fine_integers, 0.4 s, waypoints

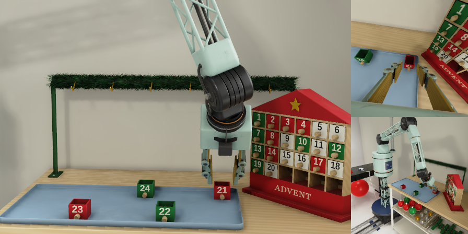R 866 44 82, 1 67 -74, 100 -2 0, 54. Base. Camera 796 -1362 448, -4 99 -15, 100 4 1
86575,4370,8202,-18170,-17771,-6946,5410,0,0,0

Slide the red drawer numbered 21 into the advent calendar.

86603,5970,4813,-18180,-17771,-6952,5410,-3,-14,1
